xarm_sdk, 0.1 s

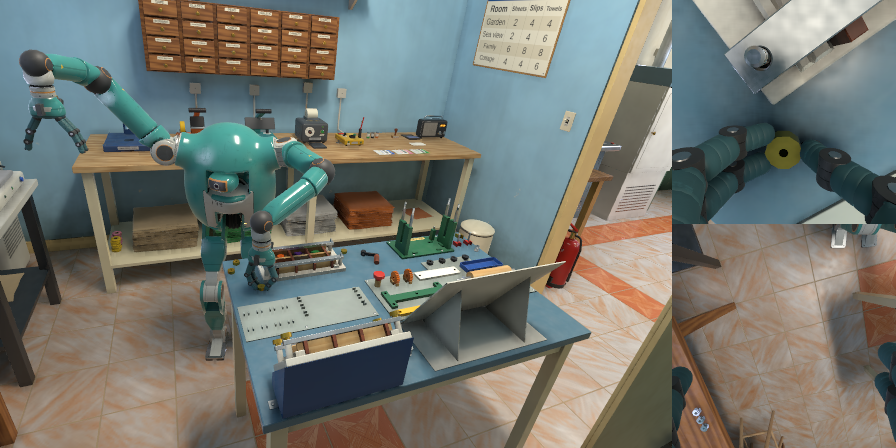R 373 -481 407, 0 0 -100, 0 100 0, 126, tips 0 -75 146, 12 74 147, -12 74 147. L 573 133 19, 1 0 -100, 45 89 0, 18, tips 0 20 145, 12 -15 146, -12 -16 146. Base. Camera 1650 128 805, -87 19 -45, 17 98 9
right.set_servo_cartesian([373.1, -481.3, 407.3, 179.9, 0.0, 179.9])
right.set_gripper_position(850)
right.move_thumb(0.0, -74.9, 145.6)
right.move_index(11.5, 73.6, 146.7)
right.move_middle(-11.5, 73.6, 146.7)
left.set_servo_cartesian([573.4, 132.6, 19.1, 179.7, 0.4, 153.4])
left.set_gripper_position(121)
left.move_thumb(0.0, 19.6, 144.8)
left.move_index(11.5, -14.7, 146.3)
left.move_middle(-11.5, -16.3, 146.2)
base.move(0.0, 0.0, 0.0)

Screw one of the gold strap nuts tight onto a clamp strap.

right.set_servo_cartesian([373.2, -481.4, 407.7, 179.9, 0.0, 179.9])
left.set_servo_cartesian([573.4, 132.6, 29.1, 179.7, 0.4, 153.4])
left.set_gripper_position(9)
left.move_thumb(0.0, 5.6, 138.8)
left.move_index(11.5, -6.7, 142.4)
left.move_middle(-11.5, -6.3, 142.2)
base.move(0.2, 0.0, 0.0)
